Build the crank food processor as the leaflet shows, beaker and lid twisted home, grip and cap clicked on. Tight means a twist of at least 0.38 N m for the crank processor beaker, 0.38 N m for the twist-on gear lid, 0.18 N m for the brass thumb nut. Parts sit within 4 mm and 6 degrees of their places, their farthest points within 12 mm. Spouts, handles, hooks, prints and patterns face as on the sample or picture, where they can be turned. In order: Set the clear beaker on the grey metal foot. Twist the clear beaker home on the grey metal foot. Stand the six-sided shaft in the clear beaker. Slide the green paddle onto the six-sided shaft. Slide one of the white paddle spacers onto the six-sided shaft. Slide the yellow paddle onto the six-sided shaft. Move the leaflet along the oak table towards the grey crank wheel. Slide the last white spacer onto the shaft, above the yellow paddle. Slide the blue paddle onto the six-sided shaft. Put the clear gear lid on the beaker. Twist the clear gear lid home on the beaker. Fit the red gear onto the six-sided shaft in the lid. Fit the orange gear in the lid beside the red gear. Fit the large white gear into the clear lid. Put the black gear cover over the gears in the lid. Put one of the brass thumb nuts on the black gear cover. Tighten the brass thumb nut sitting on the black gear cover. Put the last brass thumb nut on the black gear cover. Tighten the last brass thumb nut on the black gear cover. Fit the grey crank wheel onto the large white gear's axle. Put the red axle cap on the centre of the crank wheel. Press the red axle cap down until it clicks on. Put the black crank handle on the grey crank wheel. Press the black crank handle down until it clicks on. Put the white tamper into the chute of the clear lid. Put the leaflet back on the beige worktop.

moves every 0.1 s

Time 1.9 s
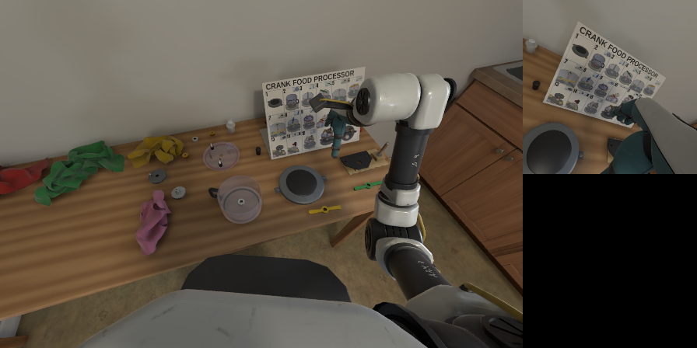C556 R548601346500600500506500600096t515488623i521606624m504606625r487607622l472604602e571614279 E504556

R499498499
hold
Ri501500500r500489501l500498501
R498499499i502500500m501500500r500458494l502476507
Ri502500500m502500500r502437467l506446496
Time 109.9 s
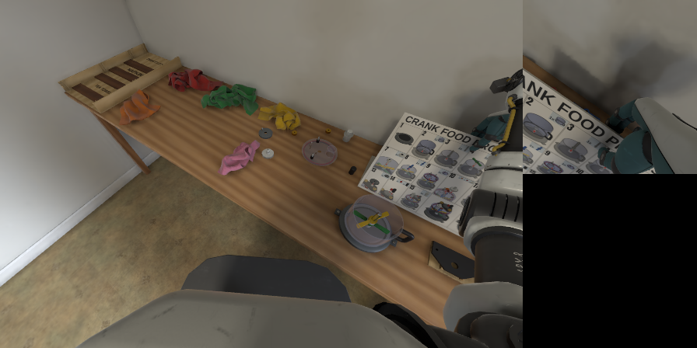C556 R657612350486597480554524580015t515533623i523563625m506564625r490540565l478539559e603584280 E504556

Rt500495501i500501501m500501501r500500501l500500501
hold
hold
hold
R499497498
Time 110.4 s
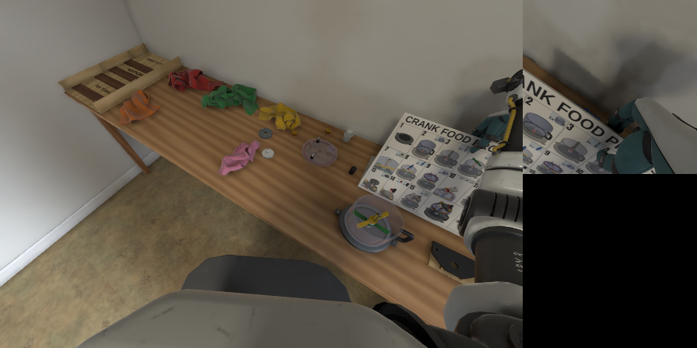C556 R657612350486597480554524580021t515529624i523564626m506565625r490540566l478539560e603584280 E504556

hold
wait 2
Rt500505500i500494500m500495500
hold
Ri500494500m500494500
Rt500504500i500494499m500494499
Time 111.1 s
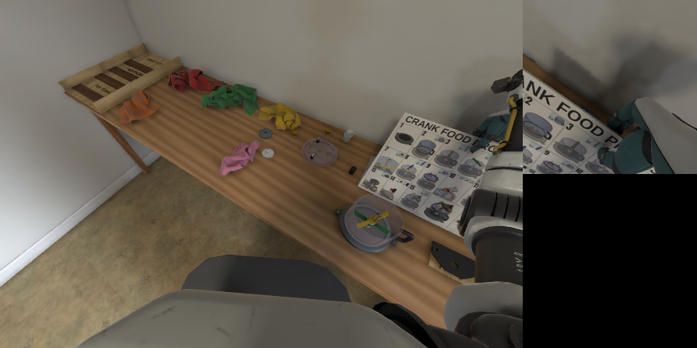C556 R657612349486597480554524580011t515533624i523559626m506560626r490540566l478539560e603584280 E504556

Ri500494500m500494500
Rt499503500i500494500m500495500
Rt499504500i500496500m500495500
Rt500504500i500500499
Rt501500500i500498499m500499499
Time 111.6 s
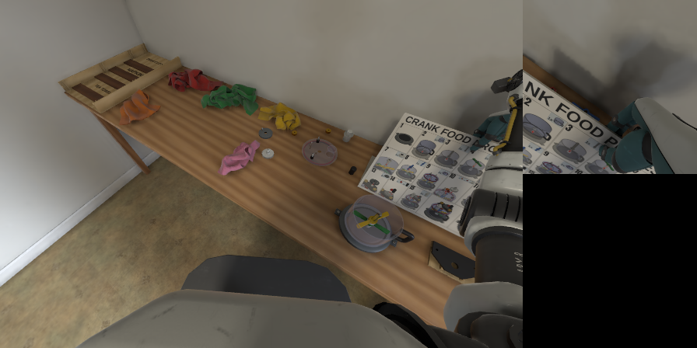C556 R657612349486597480554524580001t515537625i524553626m507553626r490540566l478539560e603584280 E504556

Rt501510496i498492497m499495497r500500498l501500498
Rt502520491i497487495m499490494r500500497
Rt503527488i496485494m499487493r500500497l501500497
Rr500500497l501500497
R497496498t503525489r500500497
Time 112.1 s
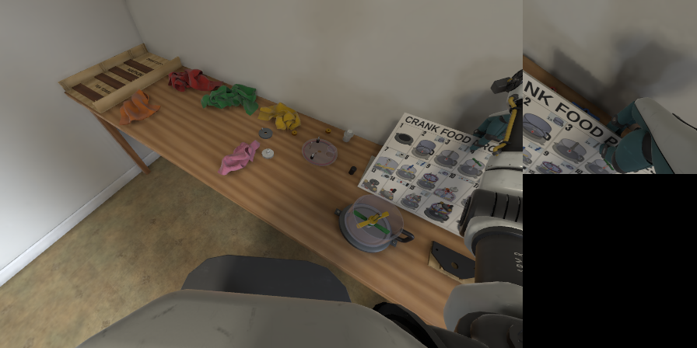C556 R657612349486597480554524580000t516539624i524551626m509552625r490540563l479539557e603584280 E504556

R493493491m496488493r500500497l501500498
R489489484t503525488r500500497l500500498
R486486479
R485486478r500501497l500500498
R485484480
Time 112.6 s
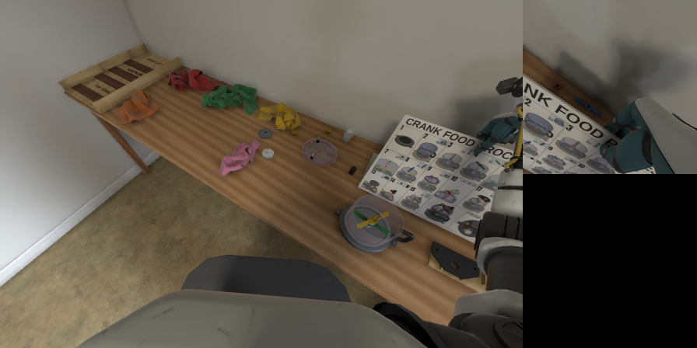C556 R652608342487597480554524580000t515539624i524551626m503552625r490540559l479539554e608588269 E504556

R487481483
R492476490r499501499l500501499
R496472496
R498470499
R498471499r500501499l500501499
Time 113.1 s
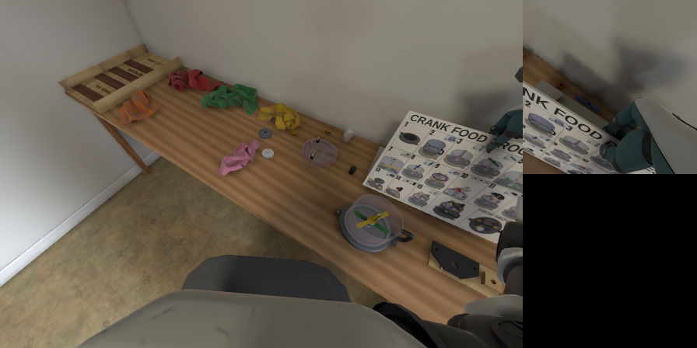C556 R649597338487597480554524580000t515538624i524550625m503551624r490541557l478540552e612585266 E504556

R498470499
R498471499
R499471498499500500500
R499475498
R498484499
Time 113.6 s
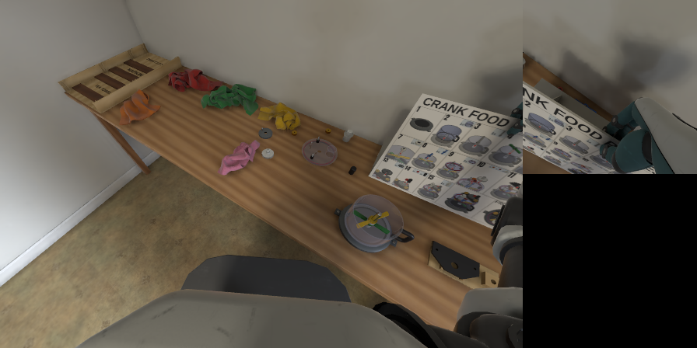C556 R649584338486597480554525580000t515538624i524550625m503551624r490542556l478541551e610579274 E504556

hold
Rt503526488i496486494r500501499l500501499
R499497498
hold
B500502500
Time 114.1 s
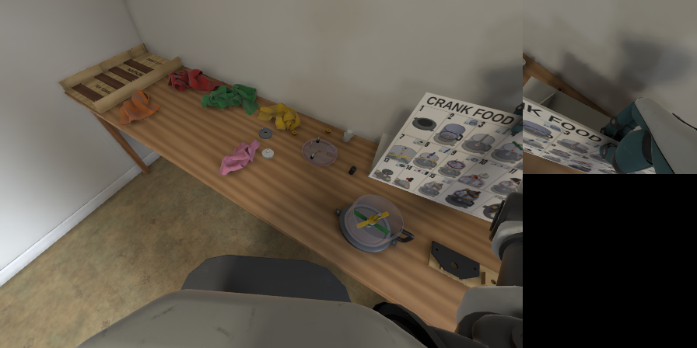C556 R649582338486597479554525580000t514537624i527548625m503551624r490543555l478542550e609578275 E504556

B502507502
B505514504
Ri493488494 B508522507
B511530509
Rt504528487i493487493 B513537511
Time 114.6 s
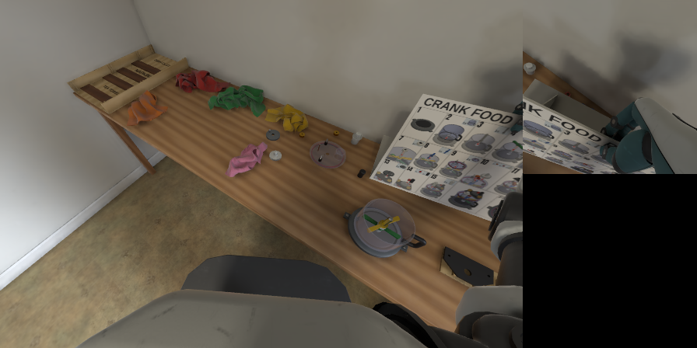C556 R648582338486597480554525580000t514538624i526548625m503551624r490543555l478542550e607579276 E504556

B515543512
B516549514
B518554516
B519557517
B521561518
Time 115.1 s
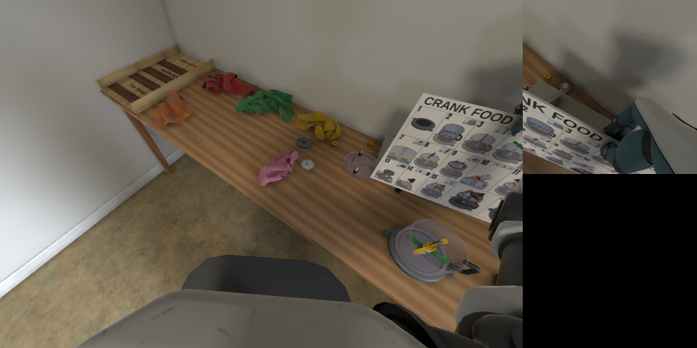C556 R649582338486597479554525580000t513538624i523549625m503551624r490543555l478542550e609578276 E504556

B522565519
B522566520
B523568520
B523567519
B523567519
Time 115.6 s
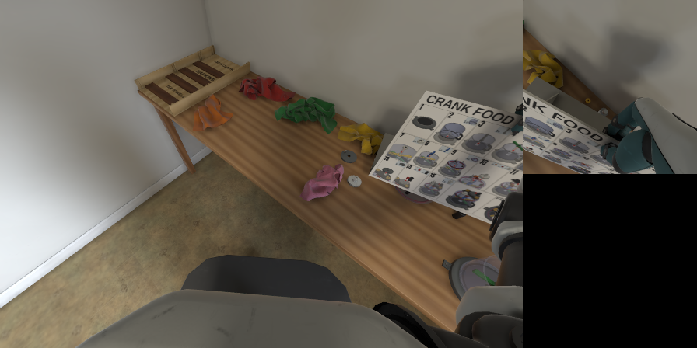C556 R649582338486597479554525580000t513538624i523549625m503551624r490543555l478542550e610578275 E504556

B521565519
B520562519
B519557517
B519554516
B516548514
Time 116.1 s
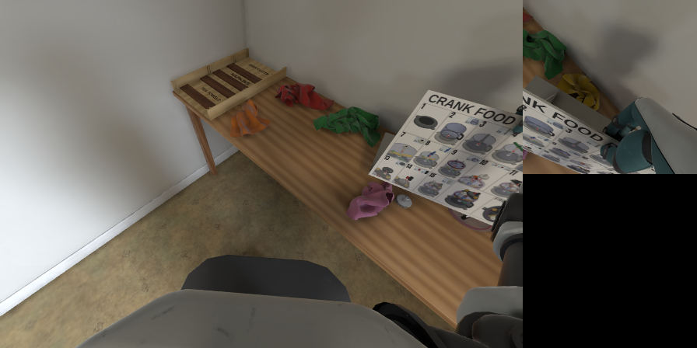C556 R650582338486597479554525580000t513538624i523549625m503551624r490543555l478542550e611578274 E504556

B515543513
B513536511
B510529508
B507522506
B505515504
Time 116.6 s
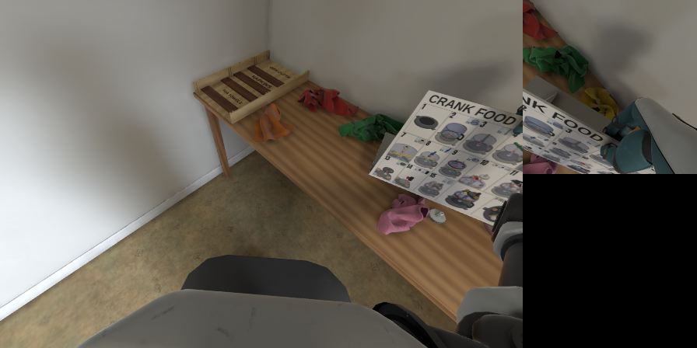C556 R650582338486597479554525580000t513538624i523549625m503551624r490543555l478542550e611578274 E504556

hold
hold
hold
hold
hold
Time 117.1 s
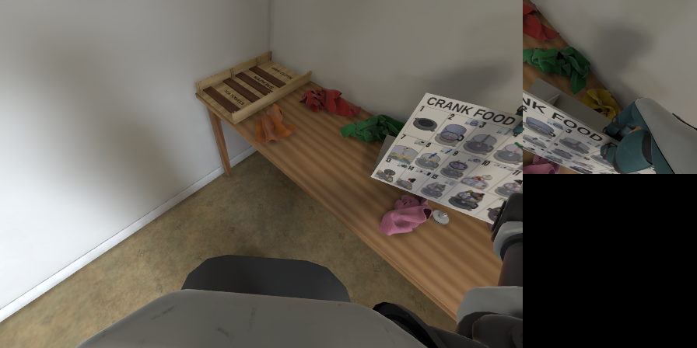C556 R650583338486597480554525580000t513538624i523549625m503551624r490543555l478542550e609578275 E504556

hold
hold
hold
hold
R493498512500501500500
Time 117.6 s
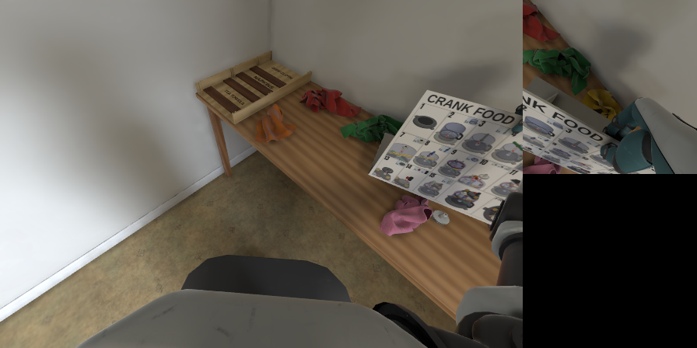C556 R649582338486597479554525580000t513538624i523549625m503551624r490543555l478542550e610578275 E504556

R485499528500502500500
R476499542500503500500
R472498547500503499500
R469498547500504499500
R468499543500504500500
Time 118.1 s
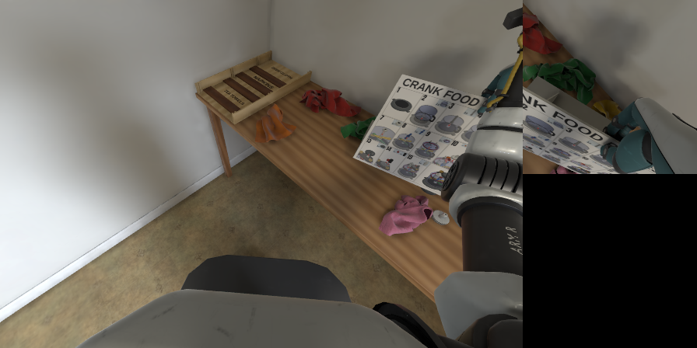C556 R639583358485597480558525577000t513538624i523549625m503551624r490543555l478542550e593574294 E504556

R465499538500504500500
R461498535501504499500
R456498532501504499500
R453498529500504500500
R450499523500505500500
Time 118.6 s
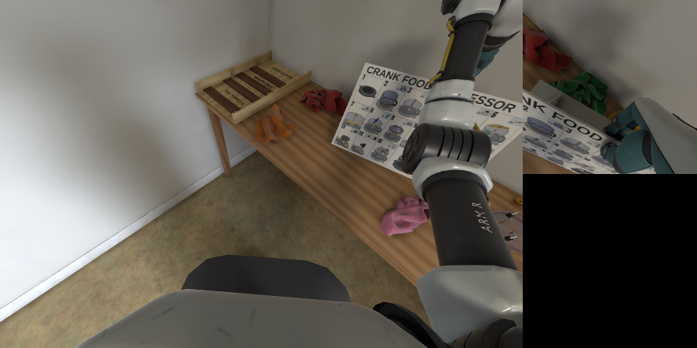C556 R619584376484597481564525573000t513538624i523549625m503551624r490543555l478542550e576569306 E504556

R449500518500505500500
R447503513500504500500t504528487
R447504508500504500500
R446508504500504500500
R448509501500503500500
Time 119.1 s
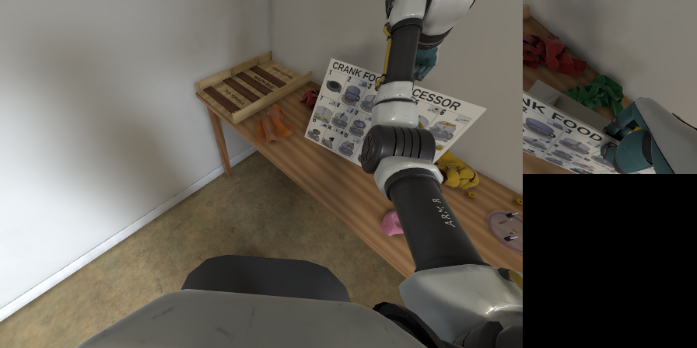C556 R592587383483597483570524568000t513538624i523549625m503551624r490543555l478542550e560574310 E504556

R454509500500502500500
R464507499500502500500
R479503499
R492499498
R499498498
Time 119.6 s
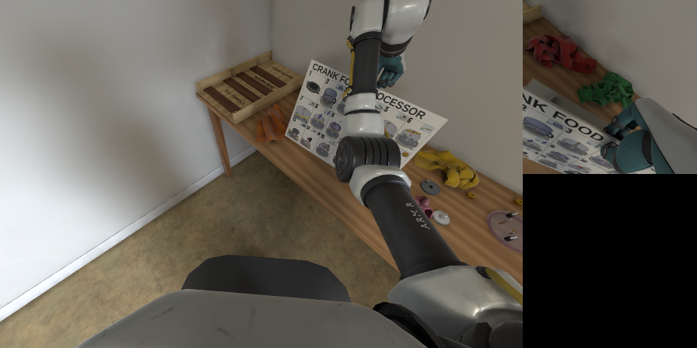C556 R578590383482597484571524566000t513538624i523549625m503551624r490543555l478542550e551579309 E504556

hold
hold
hold
hold
R498497500
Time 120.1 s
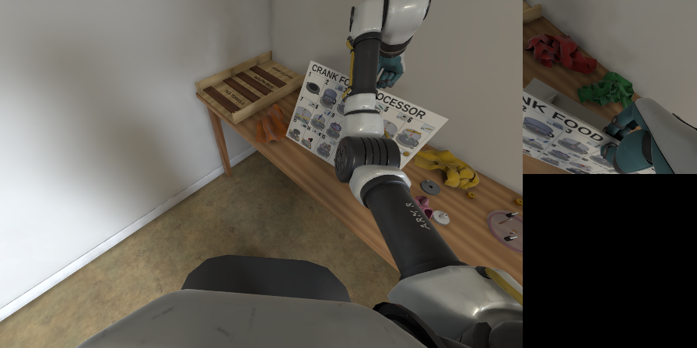C556 R578591383482597483571524566000t513538624i523549625m503551624r490543555l478542550e550579309 E504556

R498497500
hold
hold
R497505500500505500500
R495513501500509500500
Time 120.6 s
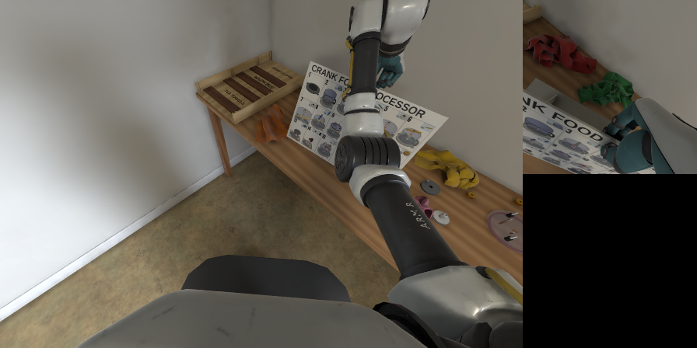C556 R577591384482597484573524564000t513538624i523549625m503551624r490543555l478542550e550579309 E504556

R496518501500507500500
R497518501
R499518499500501500500
R500518499
R503515501
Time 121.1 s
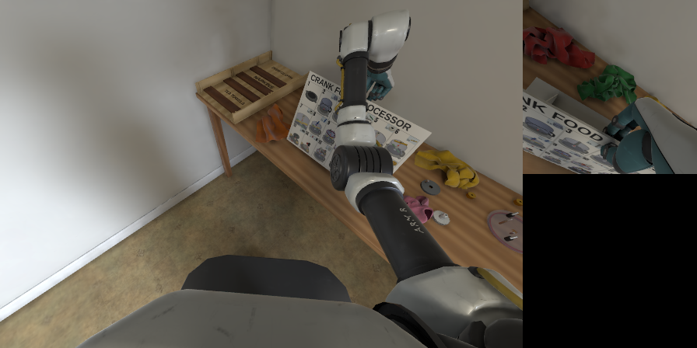C556 R577602384481597485577525559000t513538624i523550625m503551624r490543555l478542550e549585307 E504556

R505514505
R509509509
R512507511
R513508511
R513508511
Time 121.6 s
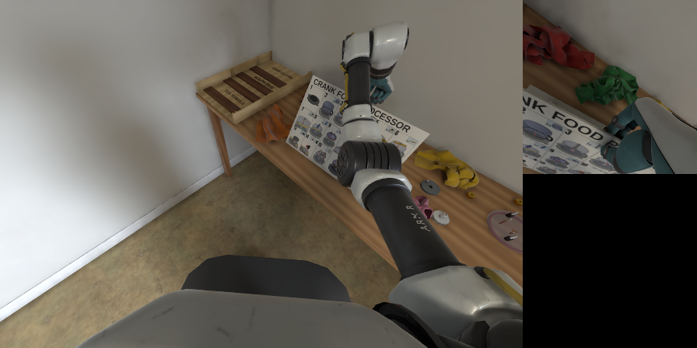C556 R582608390481597485577525559000t513538624i523549625m503552624r490543555l478542550e552581309 E504556

R512509510
R510508509
R505505505
R501501501
hold
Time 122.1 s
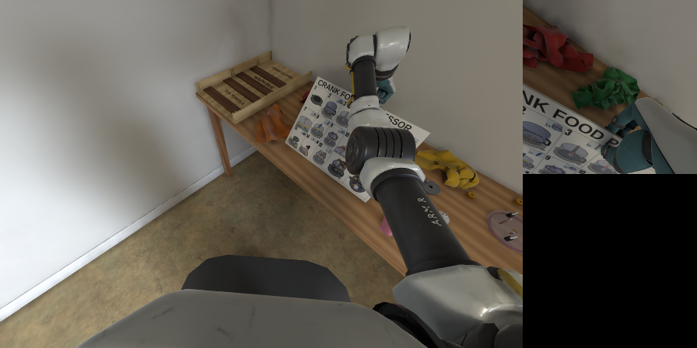C556 R586612394480597485577525559000t513539623i523550625m503552625r490543555l478542550e554574310 E504556

hold
Rt502515494i498492496m501492496
Rt500499500i500499500m500499500
R499497498t500498500i500502500m500502500
Rt500496500i500504500m499504500
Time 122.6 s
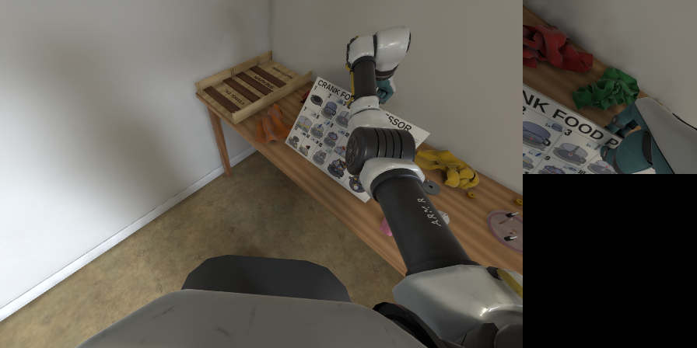C556 R587611394481597485577525559002t513536624i523552626m503554625r490543555l478542550e555575310 E504556

R498496499t501490500i501515500m500511499r500499502l500499501
R498494499t502482500i500525498m501522499r500498506l501498505
R499489499t502486501i500521499m502519500r500499504l501499504
R500483499i500510500m503510501r500497504l501499506
R501476499i500501501m502501501r500499505
